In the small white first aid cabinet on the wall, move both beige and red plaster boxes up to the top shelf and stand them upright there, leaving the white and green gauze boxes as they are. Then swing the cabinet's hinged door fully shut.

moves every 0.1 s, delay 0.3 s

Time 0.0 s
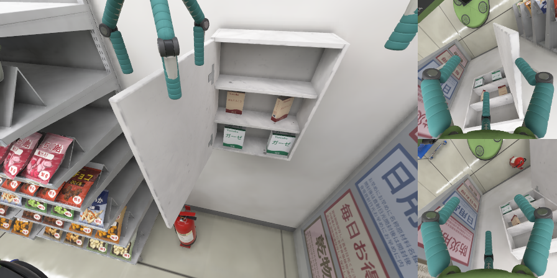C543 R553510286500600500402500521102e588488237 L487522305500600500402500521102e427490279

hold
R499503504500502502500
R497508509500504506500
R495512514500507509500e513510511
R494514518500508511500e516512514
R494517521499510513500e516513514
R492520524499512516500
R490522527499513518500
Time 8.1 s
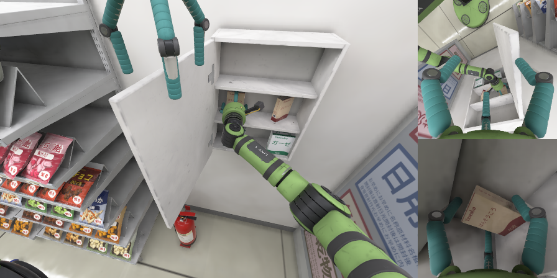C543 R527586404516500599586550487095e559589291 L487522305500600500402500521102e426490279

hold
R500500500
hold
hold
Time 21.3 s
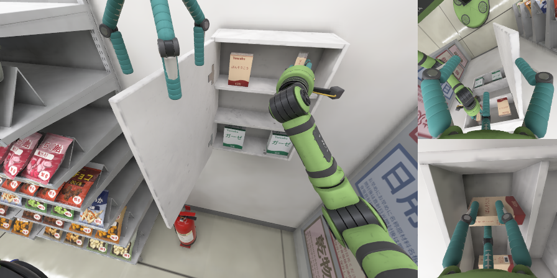C543 R570547380546500589544587477036e576591286 L487522305500600500402500521102e426490279

hold
hold
hold
hold
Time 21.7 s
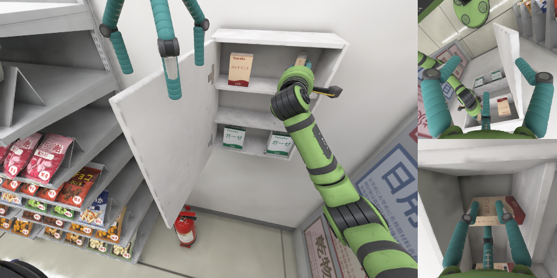C543 R571549383546500589544587477036e576591286 L487522305500600500402500521102e426490279

hold
R494500490
R488500478
R481500465
R480499456500500500504
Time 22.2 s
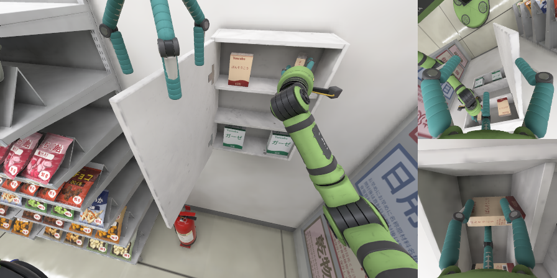C543 R571549383546500589544587477055e576591286 L487522305500600500402500521102e426490279

R491499450
R508500449500501500512 L498500500
R532500456500502500500 L487499504500500497500
R552500464500503500509 L473498508500501494493
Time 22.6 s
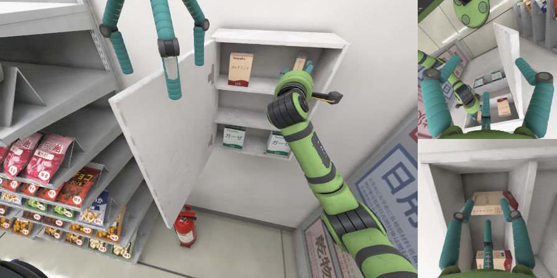C543 R567549374546500589544587477056e576594283 L487522305500600500402500521102e426490279

R565500472 L456497514499502488500e452523499
R568500476500503500508 L445497517499502483460e442532497
R568500477 L445498517500502479460e439540498
R568499478500503500508 L451500515501501476460e442547501
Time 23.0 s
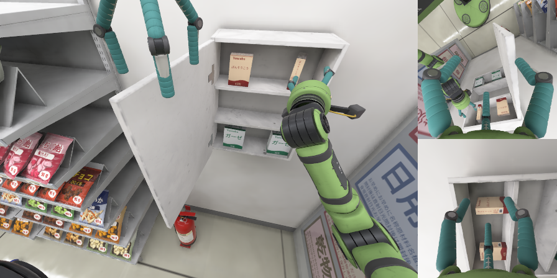C543 R573549360547500588544587477075e582599277 L484522306503600500402503522098e423491280

R570499477500503500500 L462503512502499475460e448551501
R572499477500503500509 L473509509503498476470e453554501
R572499478500503500500 L486523505503497480500
R570499478500503500506 L496537501502498486500
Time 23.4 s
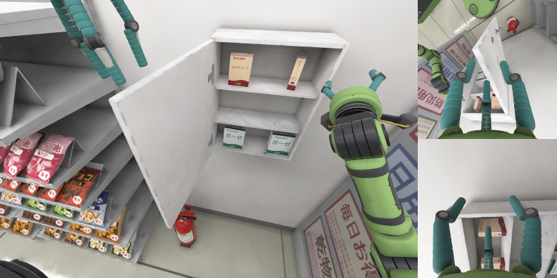C543 R595549352549500587543587475089e597600265 L468521311523597499406523524046e405502279

R561499481 L503542498501498492500
R551499483500502500500 L506538496501499496500
R533500489 L506525497
R518500494 L504514498
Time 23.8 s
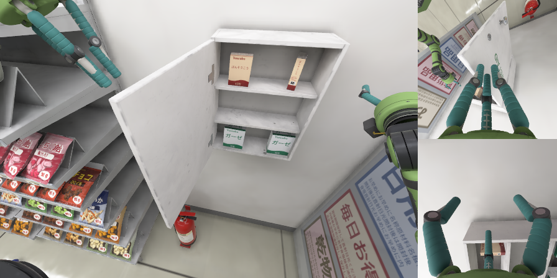C543 R617549346552500586543587474101e609598251 L461527313545589503413544523016e390519279

hold
hold
hold
hold
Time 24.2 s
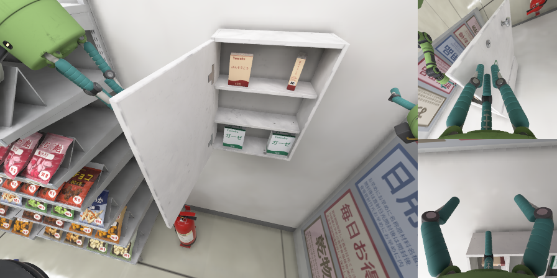C543 R630549341553500585542587473102e614595243 L463536312549587504414547522016e386526278

L506500497
L512499495
L518499492501500499500
L522500491501499498500
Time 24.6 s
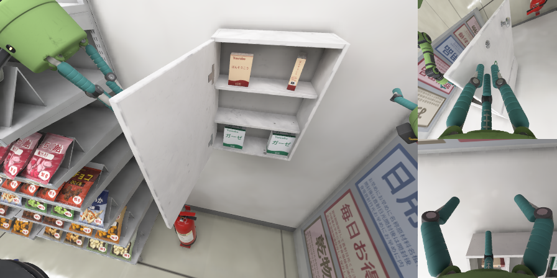C543 R631549341553500585542587473102e614595242 L463537312549587504414547522016e386526278

L531500488502499497500
L541500485503498495500
L553500483505498494500
L563500483506497493500
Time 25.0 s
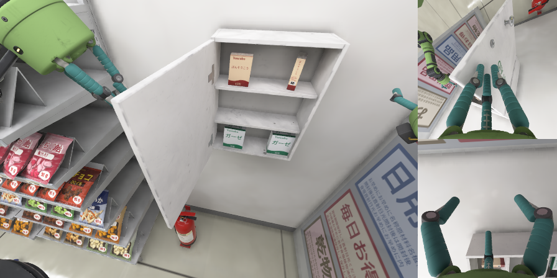C543 R631549341553500585542587473102e614595242 L467537310549587505415547522016e387525279

L569500486507497492500
L572500490508496492500e532466511
L573500496508496492500e539462510
L573500501509495492500
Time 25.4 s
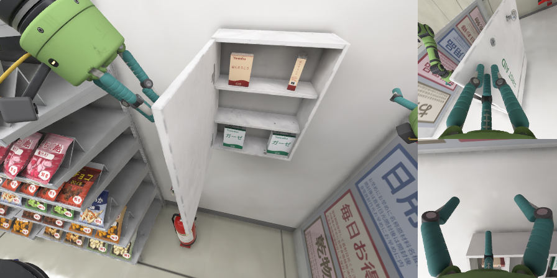C543 R631549341553500585542587473102e614595242 L482537305553584510417550522016e392520281

L572500506509495492500
L572500510510495493500
L571500516510495493500e559465505
L570500522510495494500e563467501
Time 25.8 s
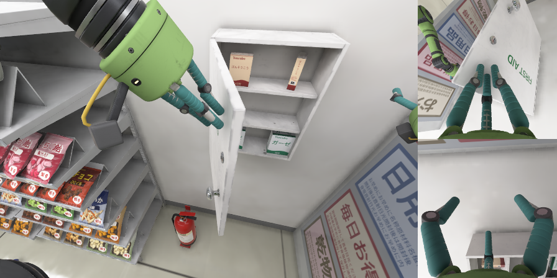C543 R631549341553500585542587473102e614595243 L504537303559578520420555523016e403508285

L569499528511494494500e564471499
L566499532511493494500e566477499
L563499537512493495500e566484499
L560500542512493495500e565490500
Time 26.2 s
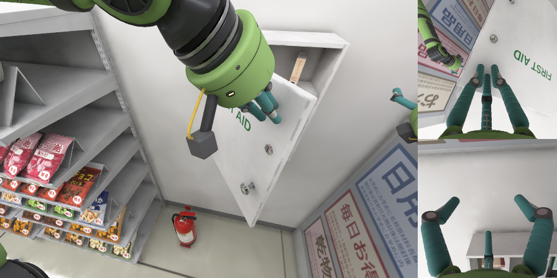C543 R631549341553500585542587473102e614595243 L527537308563572531422558525016e421497287

L556500546512493496500e563496501
L552499549511493496500e559501502
L545499549511493497500
L539499548510493497500
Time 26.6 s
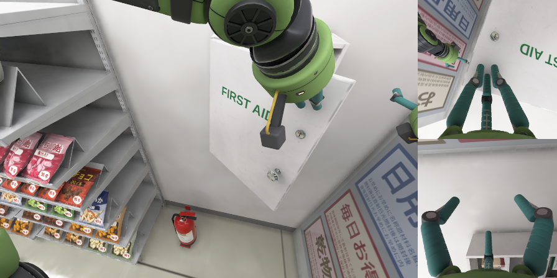C543 R631549341553500585542587473102e614595243 L547537318564564543423559526016e442491287

L532499545510494498500
L526499542509494498500
L521498539508495499500
L518498536507495499500
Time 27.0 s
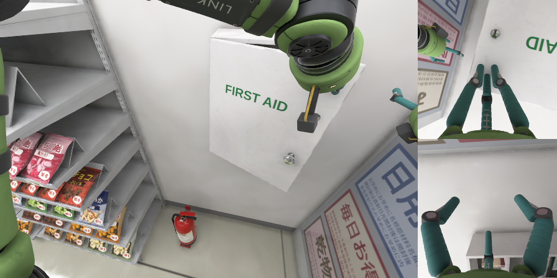C543 R631549341553500585542587473102e614595243 L562538333562557554423558527016e459492288

L515499533506496499500
L512499530505496499500
L510500527505496500500
L509500523504497500500
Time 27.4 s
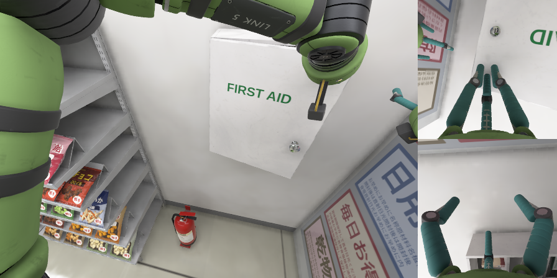C543 R631549341553500585542587473102e614595243 L570537345560551562423557527016e470496291

L507500520504497500500
L506500518504498500500
L505499517503498499500
L505499515503498500500
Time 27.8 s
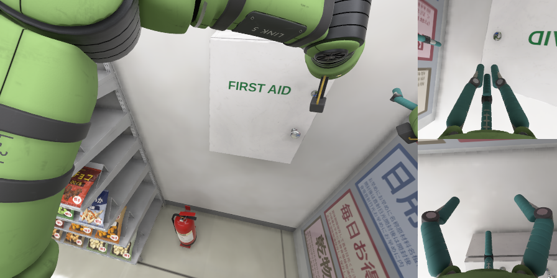C543 R631549341553500585542587473102e614595242 L574537354557548567422556527016e476501293

L504500513
L503500511e504510507
L502500507501499500500e502508507
Le501506505
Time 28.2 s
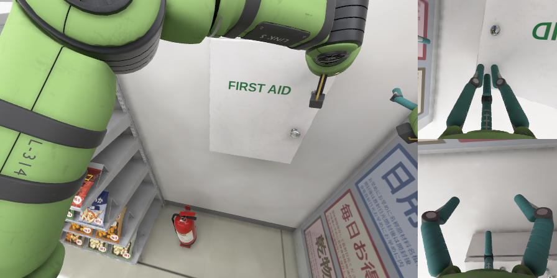C543 R631549341553500585542587473102e614595243 L576537359556545570421555527016e479504294

hold
L501502505
hold
hold
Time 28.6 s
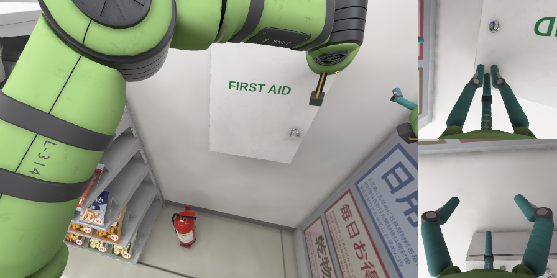C543 R631548341553500585542587473102e615595243 L577537362555544571421555527015e481506297

L497502488
L492501471499500500540
L486497452499500500540
L480492441500500500540
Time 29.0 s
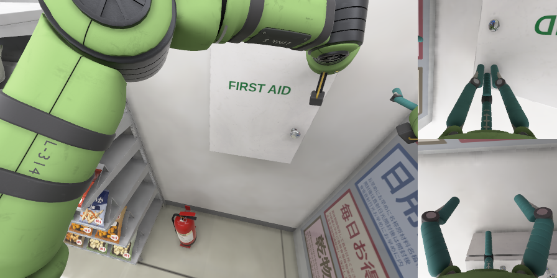C543 R631548341553500585542587473102e614595243 L577537362555544571421555527015e481506297

L478490439500500500540
L480491446500500500540e480473472
L486495465500500500531
R501501502500500500500
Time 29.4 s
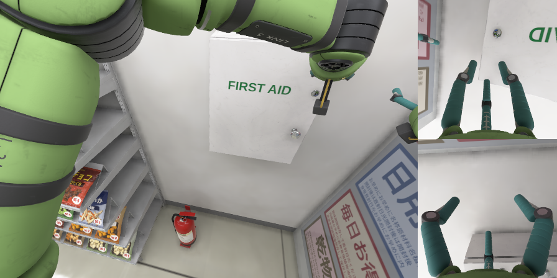C543 R631549341553501585542587473102e614595242 L573536349555544571421555527056e475498290

hold
hold
hold
hold
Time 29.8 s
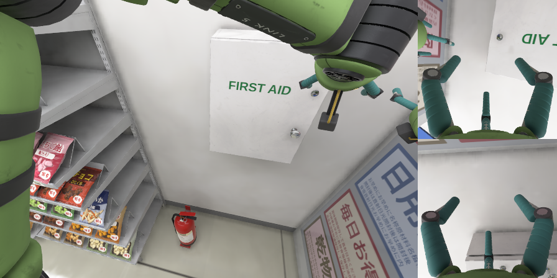C543 R631548341553500585542587473102e614595243 L568534337555543571421555527101e471491284

L499499498
hold
hold
hold
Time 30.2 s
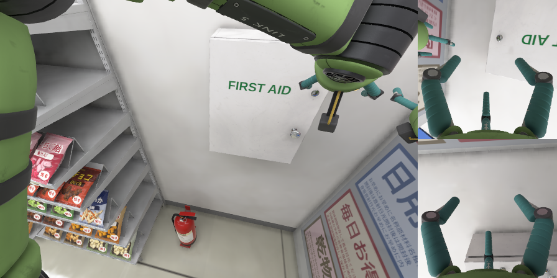C543 R631549341553500585542587473102e614595242 L568534336555544571421555527101e470491283

hold
hold
hold
L500500500
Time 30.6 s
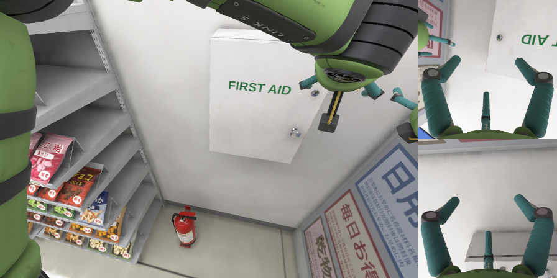C543 R631549341553500585542587473102e614595242 L568534336555544571421555527101e470491283

hold
hold
hold
hold
hold
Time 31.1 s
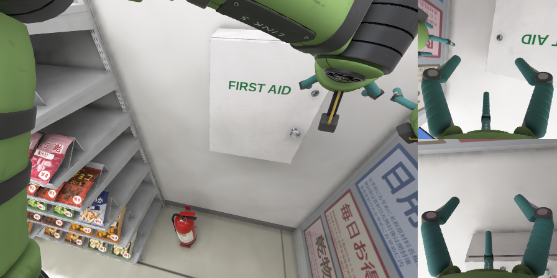C543 R631548341553500585542587473102e614595243 L568534336555544571421555527101e470491283

hold
hold
hold
hold
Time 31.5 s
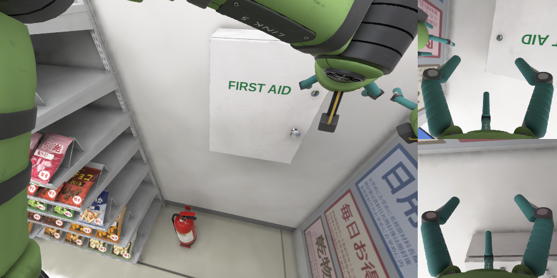C543 R631549341553500585542587473102e614595242 L568534336555544571421555527101e470491283

done
